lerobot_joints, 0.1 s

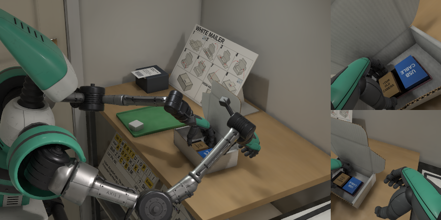R joints 73 29 -23 74 64 -88 21, 671 -192 959, -17 48 -86, 98 18 -10, 60, tips 15 9 124, 21 85 125, 4 85 125, -13 85 122, -28 87 109. L joints 80 18 -63 80 33 -81 54, 671 26 845, 1 0 -100, -100 -4 -1, 64, tips 15 -7 124, 21 -86 126, 4 -87 125, -13 -87 122, -27 -89 109. Torso joints 166. Base. Camera -95 -1323 1834, 37 80 -48, 91 -41 2
{"right_j1.pos": 73.3, "right_j2.pos": 28.8, "right_j3.pos": -22.7, "right_j4.pos": 73.8, "right_j5.pos": 63.6, "right_j6.pos": -87.5, "right_j7.pos": 20.5, "right_grip.pos": 63, "right_thumb_x.pos": 15.1, "right_thumb_y.pos": 9.3, "right_thumb_z.pos": 124.4, "right_index_x.pos": 21.0, "right_index_y.pos": 84.9, "right_index_z.pos": 125.4, "right_middle_x.pos": 3.6, "right_middle_y.pos": 84.7, "right_middle_z.pos": 124.8, "right_ring_x.pos": -12.5, "right_ring_y.pos": 85.3, "right_ring_z.pos": 121.7, "right_little_x.pos": -27.7, "right_little_y.pos": 87.1, "right_little_z.pos": 109.3, "left_j1.pos": 79.6, "left_j2.pos": 18.1, "left_j3.pos": -62.6, "left_j4.pos": 79.7, "left_j5.pos": 33.5, "left_j6.pos": -81.0, "left_j7.pos": 53.9, "left_grip.pos": 67, "left_thumb_x.pos": 15.0, "left_thumb_y.pos": -7.4, "left_thumb_z.pos": 124.3, "left_index_x.pos": 21.3, "left_index_y.pos": -86.5, "left_index_z.pos": 125.6, "left_middle_x.pos": 3.7, "left_middle_y.pos": -86.6, "left_middle_z.pos": 125.2, "left_ring_x.pos": -12.6, "left_ring_y.pos": -87.2, "left_ring_z.pos": 121.9, "left_little_x.pos": -27.3, "left_little_y.pos": -89.2, "left_little_z.pos": 109.2, "t1.pos": 166.2, "forward.pos": 0.0, "left.pos": 0.0, "turn_left.pos": 0.0}

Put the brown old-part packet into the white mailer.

{"right_j1.pos": 73.2, "right_j2.pos": 28.9, "right_j3.pos": -22.6, "right_j4.pos": 73.9, "right_j5.pos": 63.6, "right_j6.pos": -87.5, "right_j7.pos": 20.6, "right_grip.pos": 63, "right_thumb_x.pos": 15.1, "right_thumb_y.pos": 9.2, "right_thumb_z.pos": 124.3, "right_index_x.pos": 20.9, "right_index_y.pos": 85.0, "right_index_z.pos": 125.3, "right_middle_x.pos": 3.7, "right_middle_y.pos": 84.9, "right_middle_z.pos": 124.8, "right_ring_x.pos": -12.5, "right_ring_y.pos": 84.9, "right_ring_z.pos": 121.7, "right_little_x.pos": -27.6, "right_little_y.pos": 87.1, "right_little_z.pos": 109.3, "left_j1.pos": 81.5, "left_j2.pos": 18.0, "left_j3.pos": -61.1, "left_j4.pos": 80.3, "left_j5.pos": 34.7, "left_j6.pos": -83.6, "left_j7.pos": 52.8, "left_grip.pos": 62, "left_thumb_x.pos": 15.0, "left_thumb_y.pos": -11.4, "left_thumb_z.pos": 124.3, "left_index_x.pos": 21.3, "left_index_y.pos": -84.5, "left_index_z.pos": 125.6, "left_middle_x.pos": 3.7, "left_middle_y.pos": -83.6, "left_middle_z.pos": 125.2, "left_ring_x.pos": -12.6, "left_ring_y.pos": -85.2, "left_ring_z.pos": 121.9, "left_little_x.pos": -27.3, "left_little_y.pos": -87.3, "left_little_z.pos": 109.2, "t1.pos": 166.2, "forward.pos": 0.2, "left.pos": -0.1, "turn_left.pos": 0.0}
